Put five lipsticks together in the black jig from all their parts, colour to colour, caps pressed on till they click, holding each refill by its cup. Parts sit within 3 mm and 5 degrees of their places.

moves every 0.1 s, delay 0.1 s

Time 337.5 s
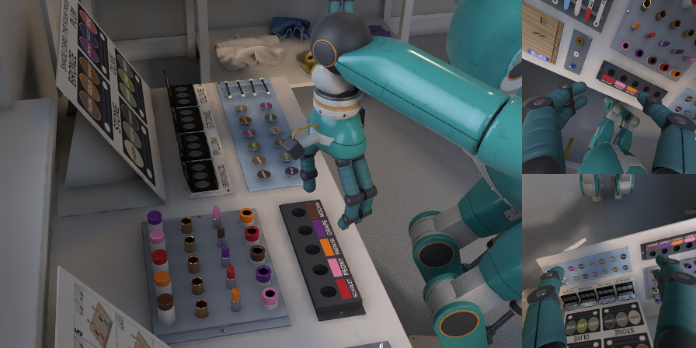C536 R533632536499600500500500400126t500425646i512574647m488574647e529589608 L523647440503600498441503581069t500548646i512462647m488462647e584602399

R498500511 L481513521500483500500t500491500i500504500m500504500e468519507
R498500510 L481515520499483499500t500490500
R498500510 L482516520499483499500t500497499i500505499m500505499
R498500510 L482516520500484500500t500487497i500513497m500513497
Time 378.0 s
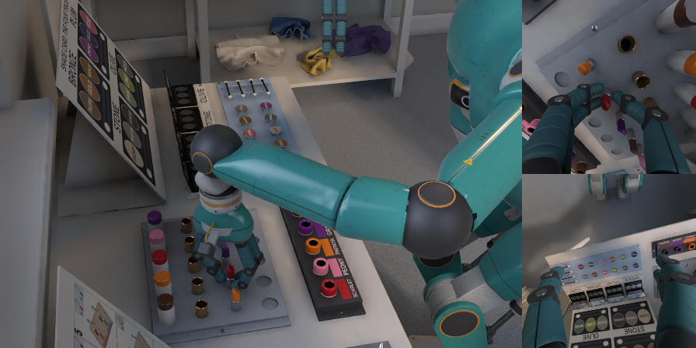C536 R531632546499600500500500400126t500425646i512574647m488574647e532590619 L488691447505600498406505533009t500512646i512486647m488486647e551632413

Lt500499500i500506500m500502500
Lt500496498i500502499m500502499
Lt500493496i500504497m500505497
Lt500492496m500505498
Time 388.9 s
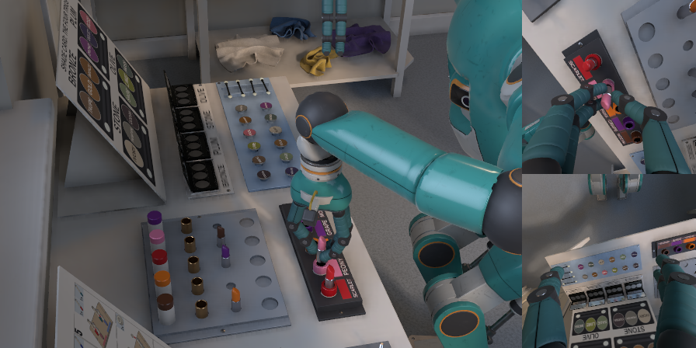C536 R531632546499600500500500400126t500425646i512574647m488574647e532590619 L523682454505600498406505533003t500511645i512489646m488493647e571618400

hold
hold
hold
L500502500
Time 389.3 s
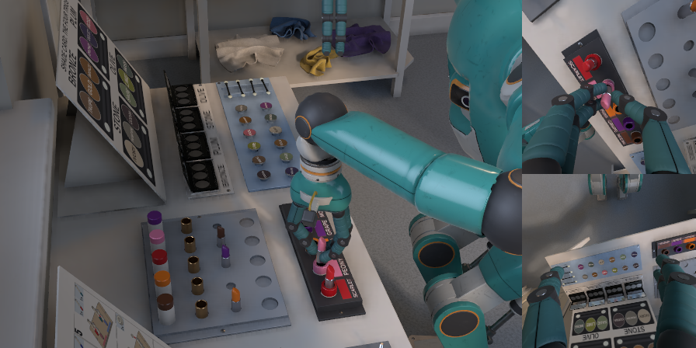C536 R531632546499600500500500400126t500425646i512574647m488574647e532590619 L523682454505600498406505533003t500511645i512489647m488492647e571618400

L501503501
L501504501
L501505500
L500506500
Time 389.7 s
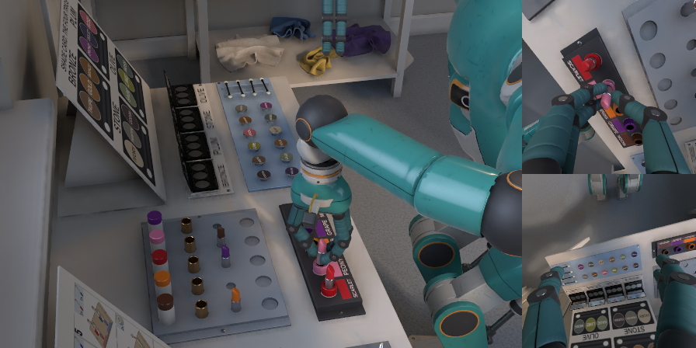C536 R531632546499600500500500400126t500425646i512574647m488574647e532590619 L523684454505600498406505533003t500511645i512489647m488492647e571619400

L500506500
L500505500
L500504500
hold
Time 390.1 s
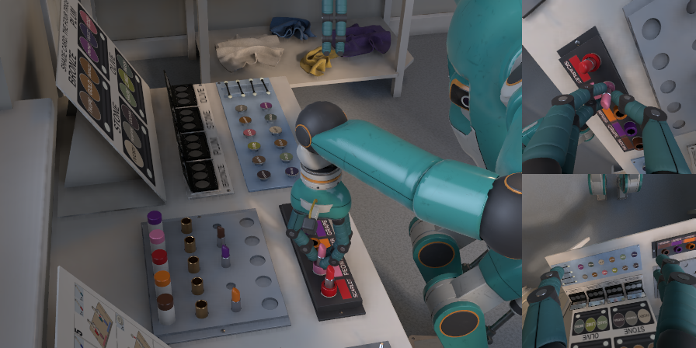C536 R531632546499600500500500400126t500425646i512574647m488574647e532590619 L524686454505600498406505533003t500511645i512489647m488493647e571620400

hold
Li500506498m500504498
Lt500494498m500505498
hold
Lt500497499i500503499m500502499
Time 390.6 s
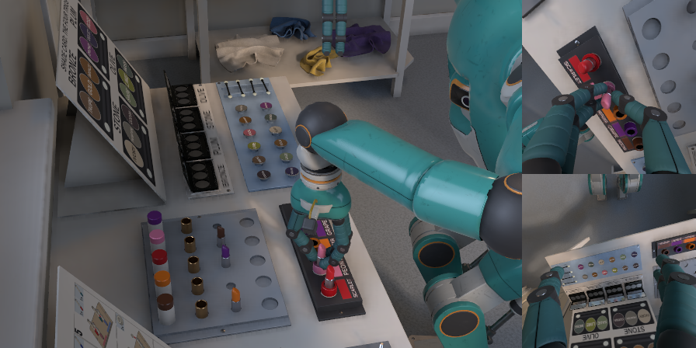C536 R531632546499600500500500400126t500425646i512574647m488574647e532590619 L524686454505600498406505533003t500511645i512490647m488493646e571620400

Lt500500499i500499500m500499500
Lt500501500i500498500m500498500
Lt500502500i500497500m500497500
Lt500504500i500495500m500495500
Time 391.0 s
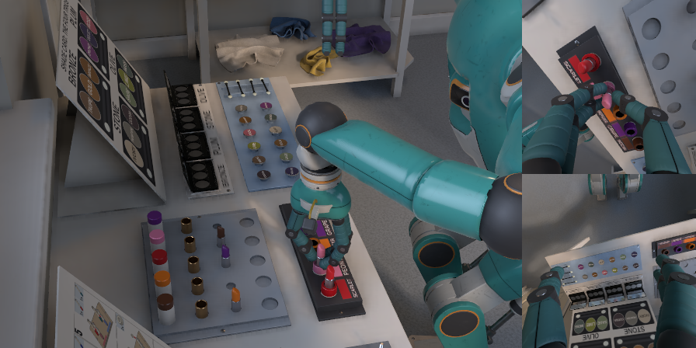C536 R531632546499600500500500400126t500425646i512574647m488574647e532590619 L523686454505600498406505533005t500512646i512489646m488492646e571620400

Lt500508500i500491501m500489501
Lt500515500i500481500m500478500
Li500480500m500477500
Li500489500m500486500
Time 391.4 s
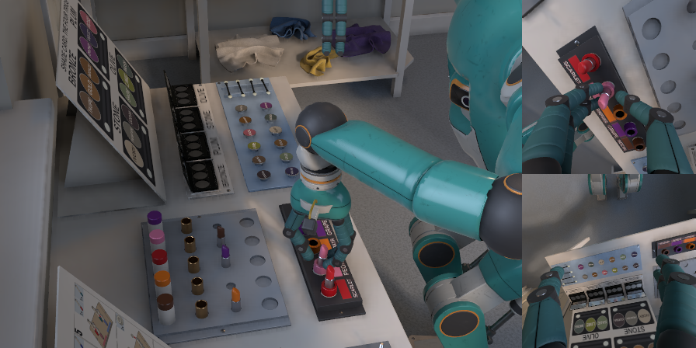C536 R531632546499600500500500400126t500425646i512574647m488574647e532590619 L524686454505600498406505533023t500521646i512480647m488482646e571620400

Li500499500m500498500
L500497500i500503500m500503500
L500493500i500503500m500504500
L500485500
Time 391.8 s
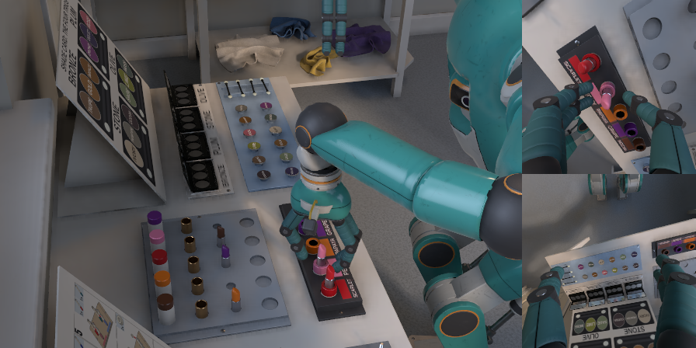C536 R531632546499600500500500400126t500425646i512574647m488574647e532590619 L524686454505600498406505533041t500529646i512471647m488470646e571620400

L500478500
L495476498
L488480493
L477486486
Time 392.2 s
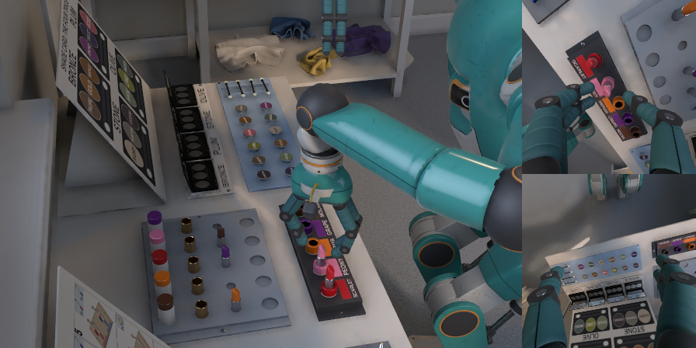C536 R531632546499600500500500400126t500425646i512574647m488574647e532590619 L523677454505600498406505533039t500529646i512472646m488472646e571617400

L466494480
L459499476
L457502474
L460505475
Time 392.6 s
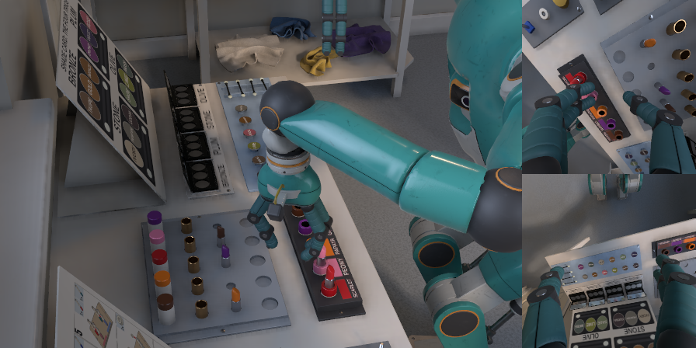C536 R531632546499600500500500400126t500425646i512574647m488574647e532590619 L509674446505600499406506533039t500529646i512472646m488473646e566620403

L464507478
L471508483
L481510489
L490509494
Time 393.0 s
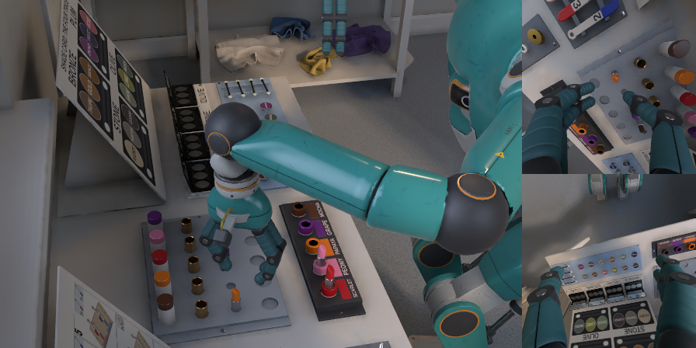C536 R531632546499600500500500400126t500425646i512574647m488574647e532590619 L494676438506600499406506533039t500529646i512472646m488473646e558625407

L496506497
hold
L500501500
hold
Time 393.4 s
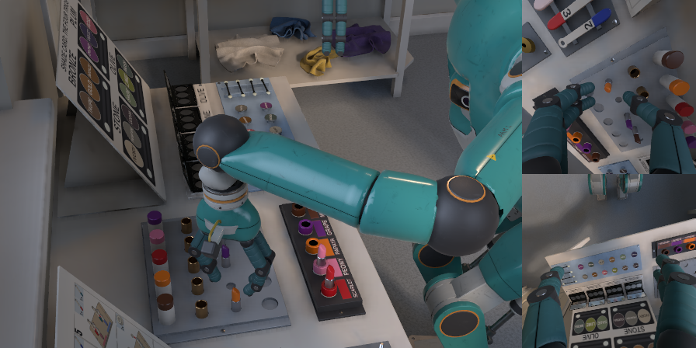C536 R531632546499600500500500400126t500425646i512574647m488574647e532590619 L490679435505600498406505533039t500529646i512472646m488473646e556626408

hold
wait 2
L500511500t500495500i500505500m500504500
L500522500
L500525500t500495500i500505500m500504500
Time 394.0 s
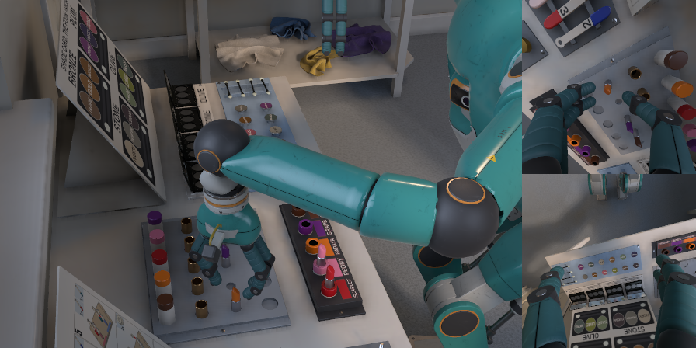C536 R531632546499600500500500400126t500425646i512574647m488574647e532590619 L490681435505600498406505533037t500528646i512473646m488473646e557627408

L500520500t500495500i500505500m500504500
L500513500t500495500i500505500m500504500
L500506500t500495500i500505500m500504500
L500502500t500495500i500505500m500504500
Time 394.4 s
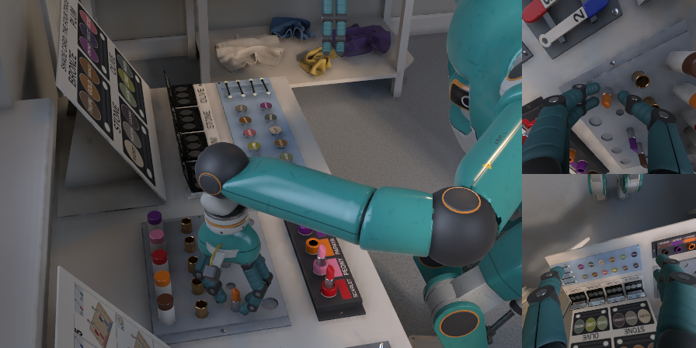C536 R531632546499600500500500400126t500425646i512574647m488574647e532590619 L490690435505600498406505533025t500521646i512480646m488479646e557630408

Lt500495500i500505500m500504500
Lt500495500i500505500m500504500
L500500500t500495500i500505500m500504500
Lt500495500i500505500m500504500
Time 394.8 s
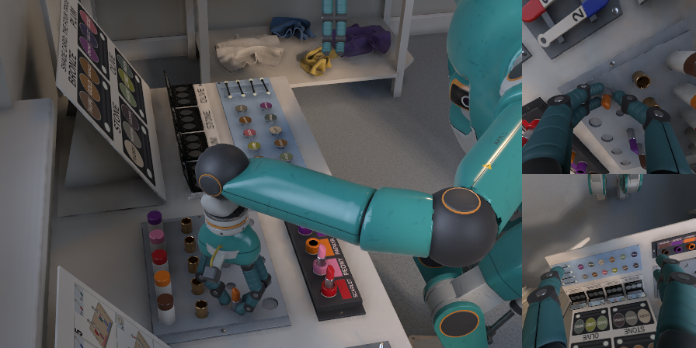C536 R531632546499600500500500400126t500425646i512574647m488574647e532590619 L490690435505600498406505533014t500515646i512485647m488483646e557631408

Lt500495500i500505500m500504500
Lt500495500i500505500m500504500
Lt500500499i500501500m500505500
Lt500496498i500502499m500502499
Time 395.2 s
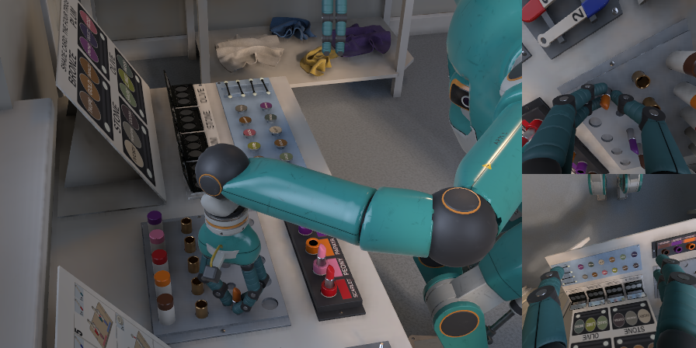C536 R531632546499600500500500400126t500425646i512574647m488574647e532590619 L490690435505600498406505533005t500510646i512490647m488487647e557631408

Lt500493497i500504498m500503498
Lt500494498i500503499m500501499
L500497500i500503499m500503499
L502493502m500504499
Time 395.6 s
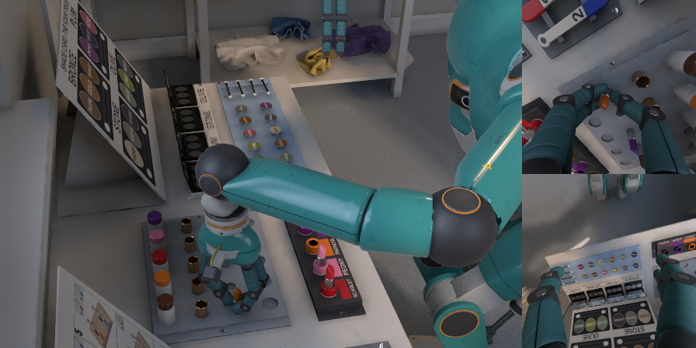C536 R531632546499600500500500400126t500425646i512574647m488574647e532590619 L490690435505600498406505533004t500509645i512491647m488487647e557631408

L508488509
L517486517
L526486527e510488493
L533487535
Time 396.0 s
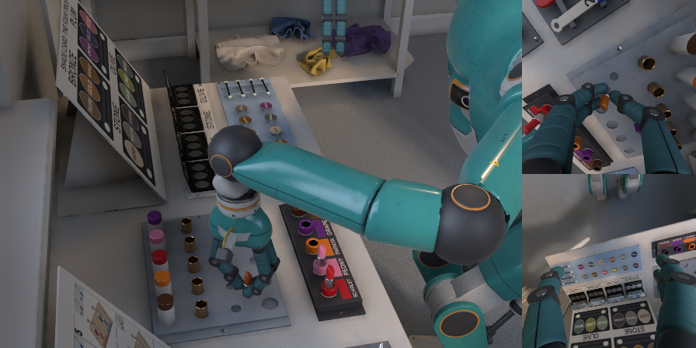C536 R531632546499600500500500400126t500425646i512574647m488574647e532590619 L496685441505600498406505533003t500509645i512491647m488487647e558628407

L536488538
L537491538t500495498i500504498m500505498
L535494536t500494498i500505498
L530497532501500499500m500506498
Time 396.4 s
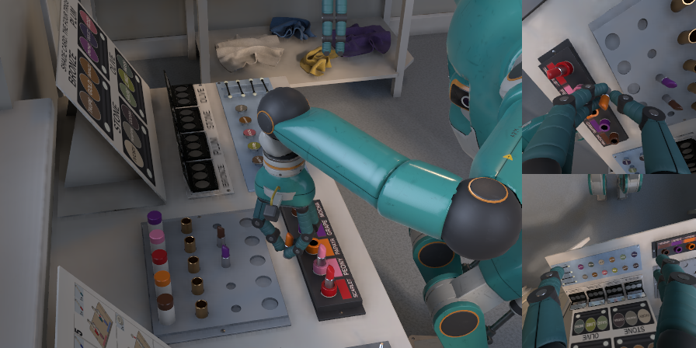C536 R531632546499600500500500400126t500425646i512574647m488574647e532590619 L510681455504600498406505533003t500509645i512491647m488487647e562625405

L522502524
L514505515t500495498i500503499m500505498
L507505507t500496498m500504498
L502504502i500502499
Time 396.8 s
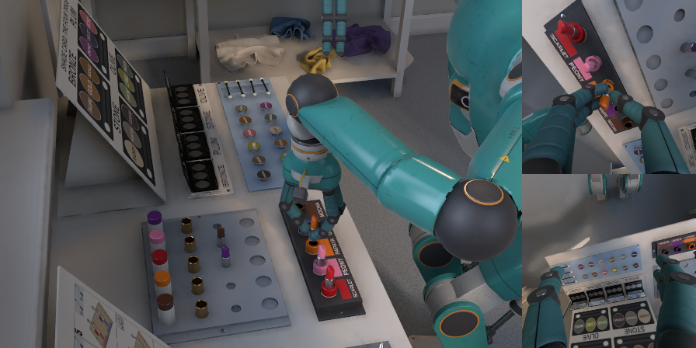C536 R531632546499600500500500400126t500425646i512574647m488574647e532590619 L521681466505600498406505533003t500509646i512491646m488487646e561626405

hold
Lm500504499
hold
hold
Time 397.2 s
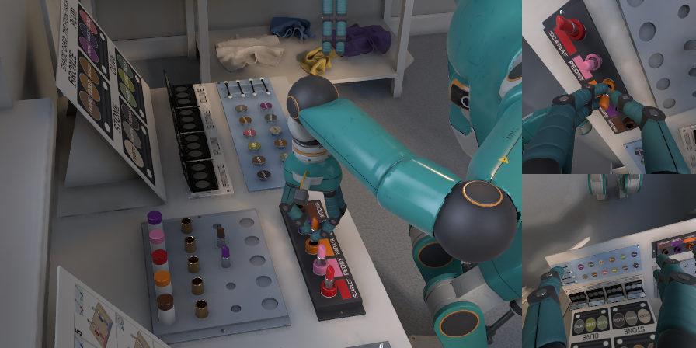C536 R531632546499600500500500400126t500425646i512574647m488574647e532590619 L521682466505600498406505533003t500509645i512491646m488487646e561626405

hold
L499502499
L499504499
L499504500
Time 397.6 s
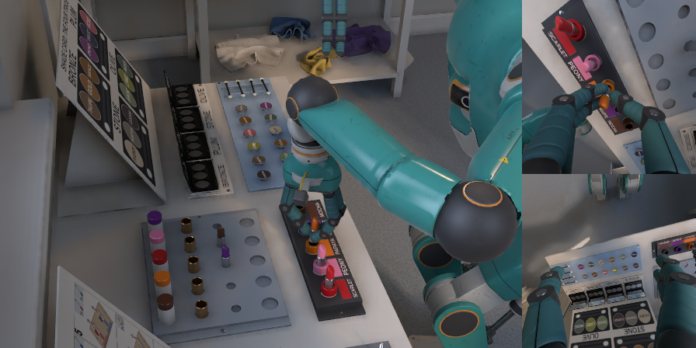C536 R531632546499600500500500400126t500425646i512574647m488574647e532590619 L521682466505600498406505533003t500509645i512491646m488487646e561626405

L500505500
L500506500
L500506500
L500505500
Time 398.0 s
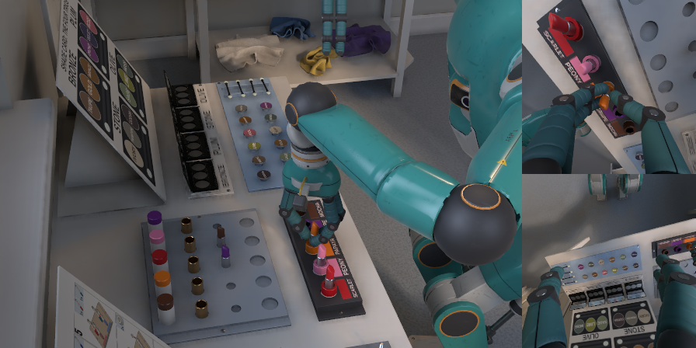C536 R531632546499600500500500400126t500425646i512574647m488574647e532590619 L521685466505600498406505533003t500509645i512491646m488487646e561627405

L500504500
hold
hold
Lt500498499i500501499m500502499
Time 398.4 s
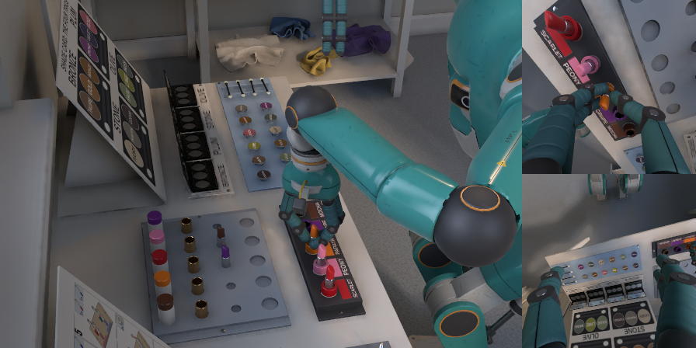C536 R531632546499600500500500400126t500425646i512574647m488574647e532590619 L521686466505600498406505533003t500509645i512491646m488487646e561628405

Lt500499500i500500501m500500501
Lt500501500i500498500m500498500
Lt500503500i500497500m500497500
Lt500504500i500495500m500496500
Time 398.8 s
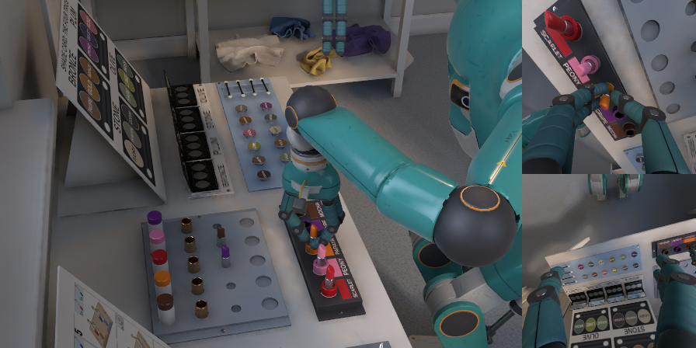C536 R531632546499600500500500400126t500425646i512574647m488574647e532590619 L521686466505600498406505533005t500510646i512490646m488486646e561628405

Lt500510500i500491500m500491500
Lt500516500i500481500m500481500
Lt500514500i500480500m500482500
Li500489500m500493500
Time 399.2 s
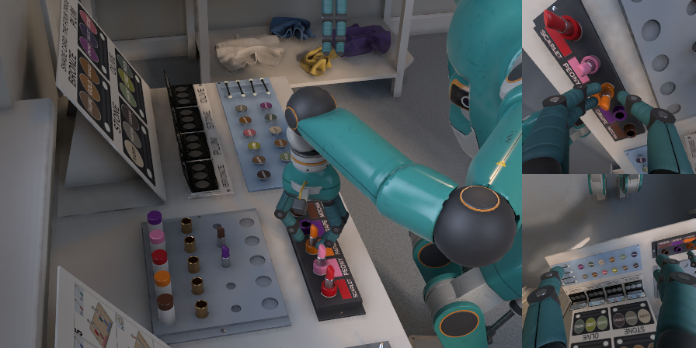C536 R531632546499600500500500400126t500425646i512574647m488574647e532590619 L521686466505600498406505533031t500523646i512477646m488473646e561628405

Li500498500m500502500
L500497500
L500493500i500502501
L500486500
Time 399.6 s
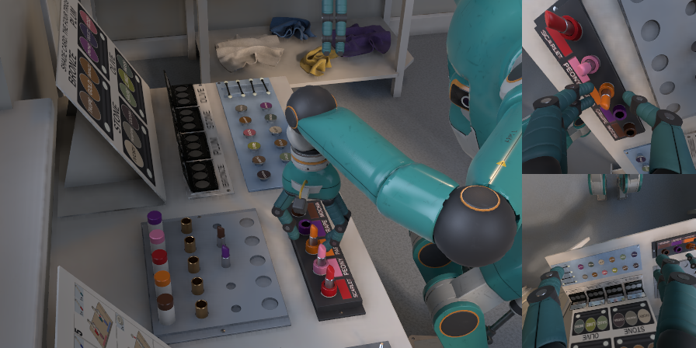C536 R531632546499600500500500400126t500425646i512574647m488574647e532590619 L521686466505600498406505533040t500528646i512471646m488471646e561628405

L500478500
L496476499i500501500
L488480498
L477487495
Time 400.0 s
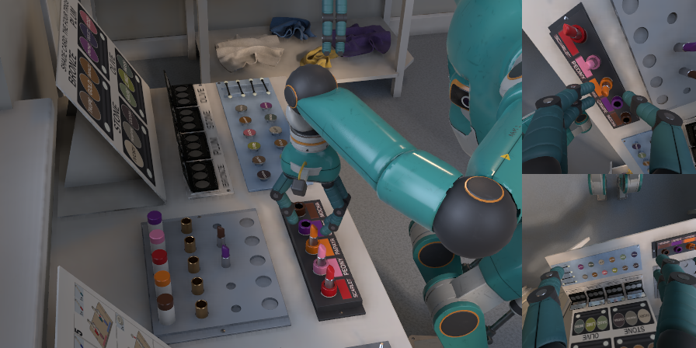C536 R531632546499600500500500400126t500425646i512574647m488574647e532590619 L519676465505600498406505533039t500529646i512472647m488472646e560625406

L464493492
L456499491
L453502490e477505517
L456504490
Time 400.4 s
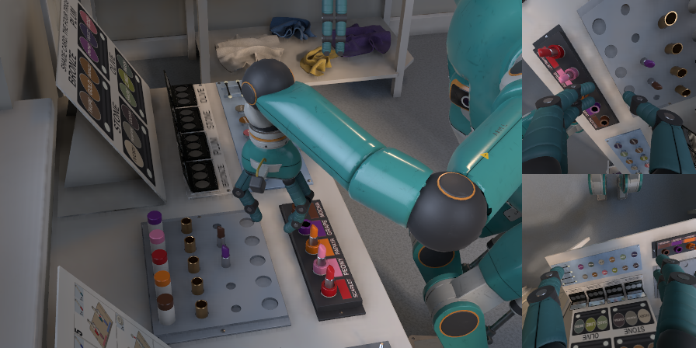C536 R531632546499600500500500400126t500425646i512574647m488574647e532590619 L503674462506600499406506533039t500529646i512472647m488472646e554627410

L461507492
L470509494
L480509496
L489509497
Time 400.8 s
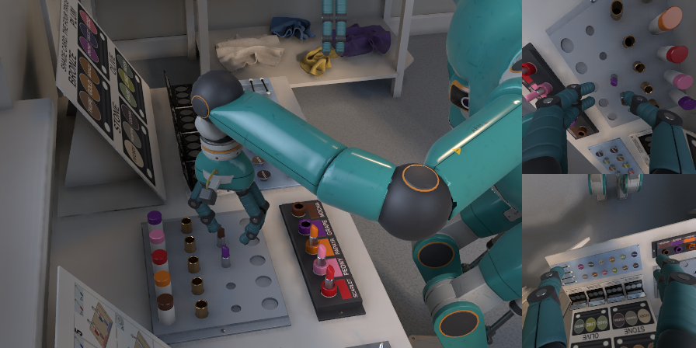C536 R531632546499600500500500400126t500425646i512574647m488574647e532590619 L488677459506600499406506533039t500529646i512472647m488472646e545629418

L496506499
L500503500
hold
hold
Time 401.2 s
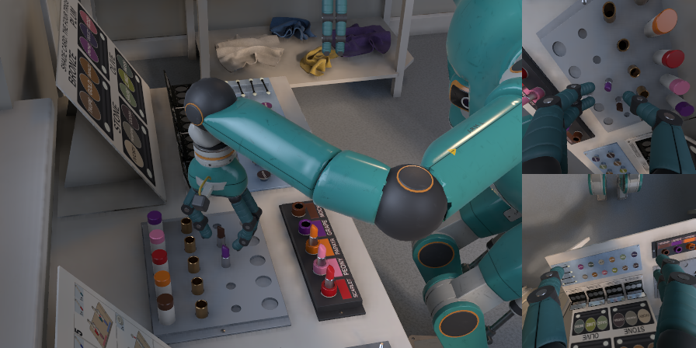C536 R531632546499600500500500400126t500425646i512574647m488574647e532590619 L486679459505600498406506533039t500529646i512472647m488472646e544630419

hold
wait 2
L500512500t500495500i500505500m500504500
L500522500
L499524500t500495500i500505500m500504500
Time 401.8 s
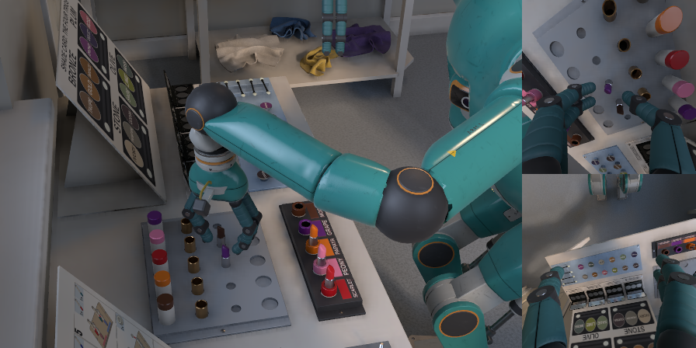C536 R531632546499600500500500400126t500425646i512574647m488574647e532590619 L486683459505600498406505533035t500526646i512475647m488474646e545631419

L500520500t500495500i500506500m500504500
L500513500t500495500i500505500m500504500
L500507500t500495500i500506500m500504500
Lt500495500i500506500m500504500
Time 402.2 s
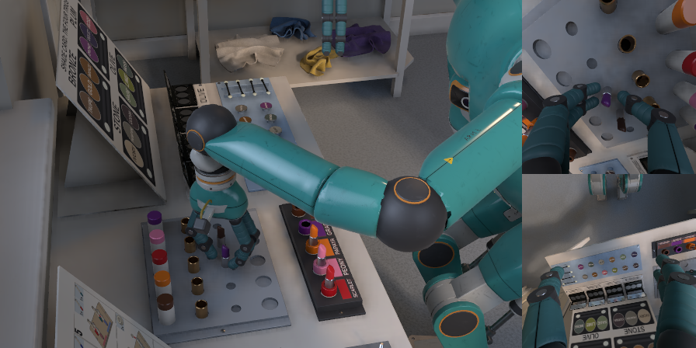C536 R531632546499600500500500400126t500425646i512574647m488574647e532590619 L486690459505600498406505533023t500520646i512481647m488479646e545635419

Lt500495500i500506500m500504500
Lt500495500i500506500m500504500
Lt500495500i500506500m500504500
Lt500495500i500506500m500504501
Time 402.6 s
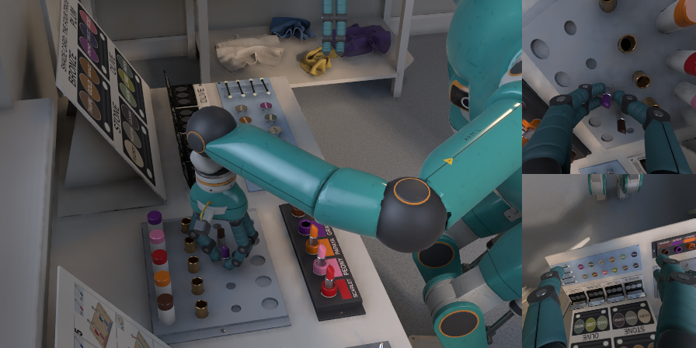C536 R531632546499600500500500400126t500425646i512574647m488574647e532590619 L486691459505600498406505533011t500514646i512488647m488483646e545635419

Lt500495500i500506500m500504501
Lt500499500i500501499m500505500
Lt500499499i500502499m500502499
Lt500495498i500504498m500503498
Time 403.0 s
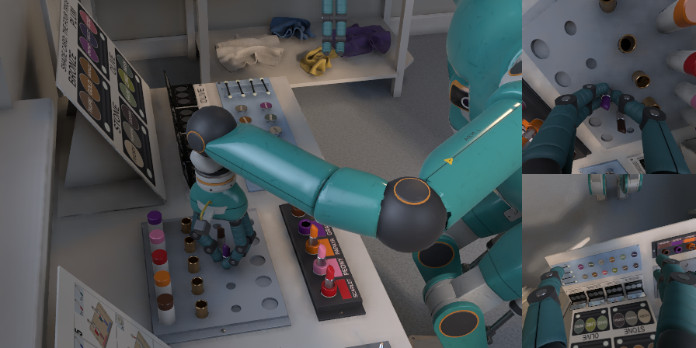C536 R531632546499600500500500400126t500425646i512574647m488574647e532590619 L486690459505600498406505533005t500511646i512492647m488487647e545635419

Lt500493497m500503498
hold
L500497500t500495498m500504499
L502493501m500505498
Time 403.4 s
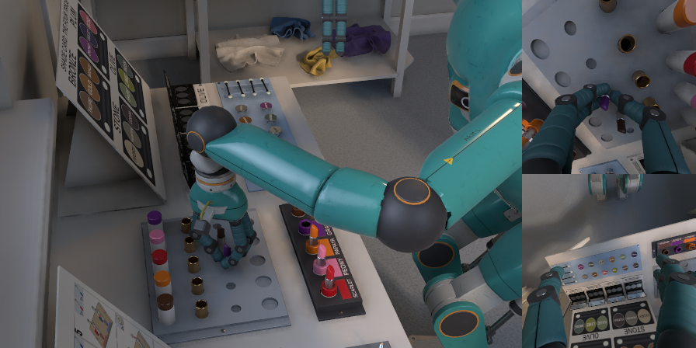C536 R531632546499600500500500400126t500425646i512574647m488574647e532590619 L486690459505600498406505533003t500509645i512493646m488486647e545635419

L509488505
L517486510
L528486516
L537488522
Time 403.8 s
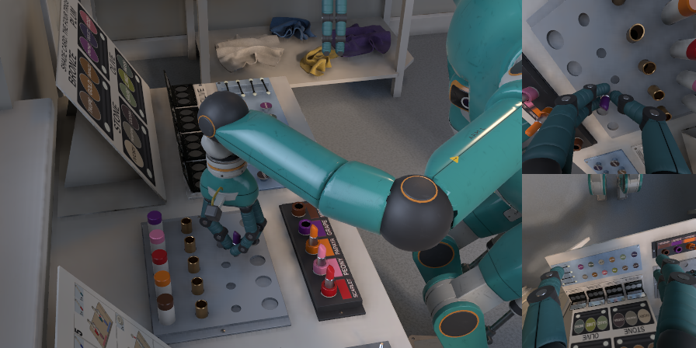C536 R531632546499600500500500400126t500425646i512574647m488574647e532590619 L489686461505600498406505533003t500509645i512493646m488487646e546633417

L540489524
L541491524t500495498i500503499m500505498
L538494522t500494498i500504499m500506498
L533497520
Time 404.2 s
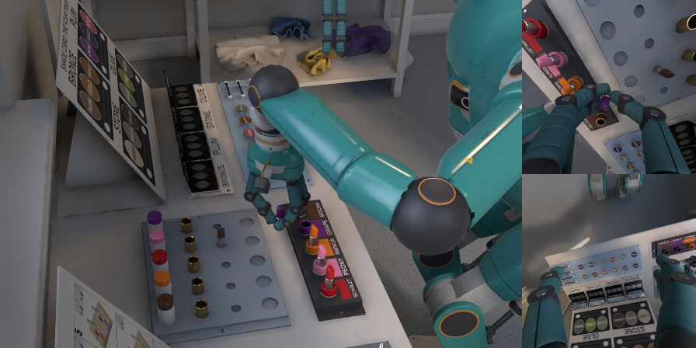C536 R531632546499600500500500400126t500425646i512574647m488574647e532590619 L509680472504600498406505533002t500509645i512493646m488487646e550631413

L524501514
L515505509t500495498i500502499
L507506504t500496498i500501500
L501504501m500505498
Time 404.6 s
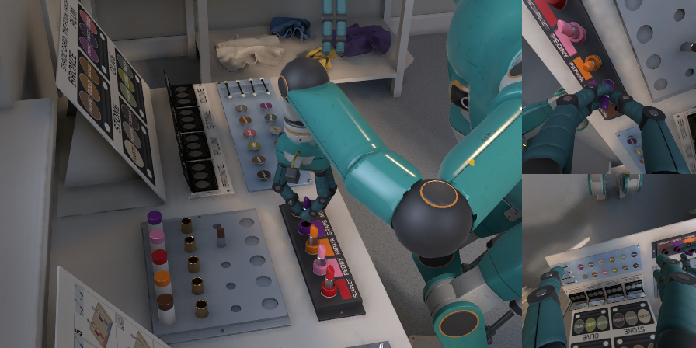C536 R531632546499600500500500400126t500425646i512574647m488574647e532590619 L518681477505600498406505533001t500509645i512495646m488486646e551631413

L500502500
hold
hold
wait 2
L498501500502500498500
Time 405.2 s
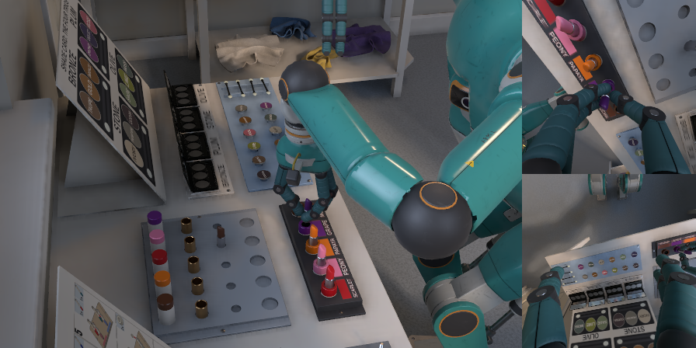C536 R531632546499600500500500400126t500425646i512574647m488574647e532590619 L519682477505600498406505533002t500509645i512495647m488486646e551632413

L497502499503500497500
L498502499503500498500
L500502500
L500503500
